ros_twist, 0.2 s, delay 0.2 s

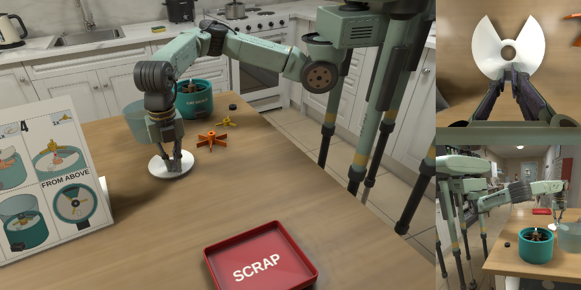R 684 259 34, 0 0 -100, -94 -34 0, 11. Base. Camera 536 840 481, 3 -83 -56, -100 1 -7

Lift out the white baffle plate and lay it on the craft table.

twist: {linear: {x: 0.000, y: 0.000, z: 0.000}, angular: {x: -0.01, y: 0.01, z: 0.00}}
gripper: {position: 0.006}
cmd_vel: {linear: {x: 0.000, y: 0.000}, angular: {z: 0.00}}
